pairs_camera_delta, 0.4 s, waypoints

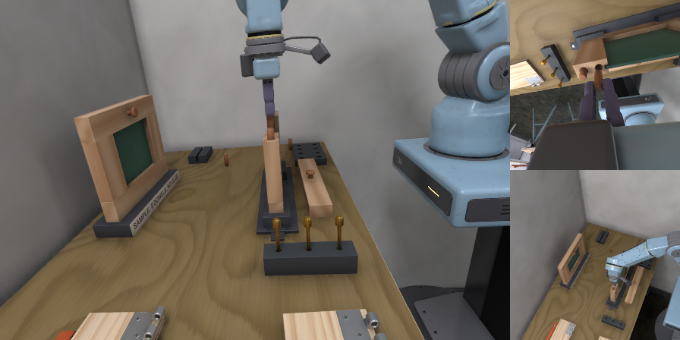R 27 -112 539, 9 92 37, 7 -38 92, 11. Base. Camera 328, -9 -92 -37

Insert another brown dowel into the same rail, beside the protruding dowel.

position x=+1 y=+7 z=+5 rotation rx=-0.1 ry=-0.4 rz=-0.2 grip=-11 | base forward=+0 left=+0 turn_left=+0.0
